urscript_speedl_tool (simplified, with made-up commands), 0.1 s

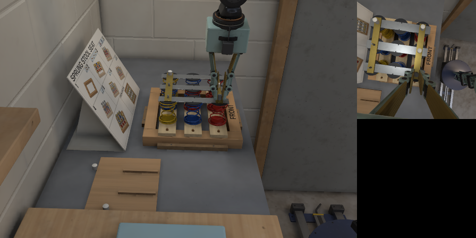R 150 558 1016, 0 100 10, 100 0 -2, 15. Base. Camera 1575, 1 55 84, 100 -2 0

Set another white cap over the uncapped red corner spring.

speedl(in_tool([0.000, 0.000, 0.000, 0.00, 0.00, 0.00]), a=5)
rq_move(212)
set_base([0.000, 0.000, 0.00])
